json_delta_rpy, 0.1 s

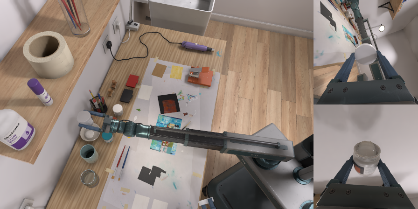R 802 -760 211, 76 -59 27, 59 80 8, 66. L 487 -140 148, -26 -97 0, -25 7 97, 66. Camera 741 -158 1252, -25 -41 -88, -87 50 1

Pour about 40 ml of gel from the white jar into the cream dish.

{"right": {"position": {"x": 0.7, "y": -0.1, "z": 0.6}, "rotation": {"roll": -2.8, "pitch": 2.1, "yaw": -0.7}, "grip": 0.70}, "left": {"grip": 0.69}}
